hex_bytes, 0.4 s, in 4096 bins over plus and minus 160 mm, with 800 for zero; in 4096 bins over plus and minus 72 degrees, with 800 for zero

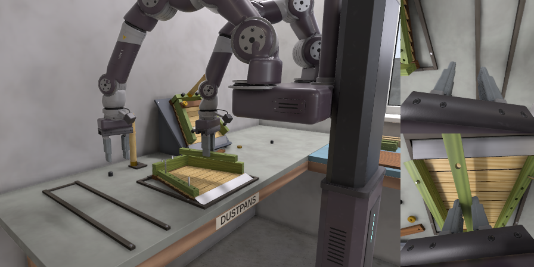R 29 272 987, 2 100 1, -53 1 -85, 21. L -263 248 855, 0 100 1, -82 0 -58, 44. Base. Camera 388, 0 20 98, 100 0 0

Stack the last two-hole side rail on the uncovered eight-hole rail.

66EC247CE80880399FFFF80080080080080080087D800800800
